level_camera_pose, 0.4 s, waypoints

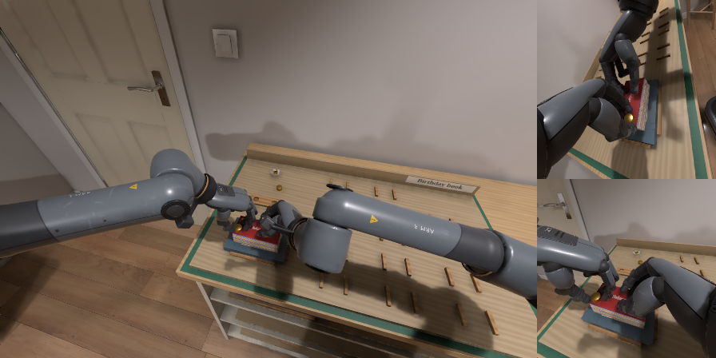R -12 466 325, -59 79 16, 26 0 96, 14, tips 17 32 124, 25 62 124, 6 62 125, -13 40 66. L -76 471 332, -1 100 -1, -94 -1 -35, 21, tips 17 -28 124, 25 -65 124, 6 -65 125, -13 -41 62. Base. Camera 559, 0 68 73, 100 0 0
R497616331441579516526500596014t500500500i500500500m500500500r500500500 L481618333499600499406499465021t500500500i500500500m500500500r500500500 B500500500

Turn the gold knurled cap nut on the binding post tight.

R497617331441579516526501596015m500502501r500500501 L481618333500600500434500425000t500497500i500506500m500505500r500501505
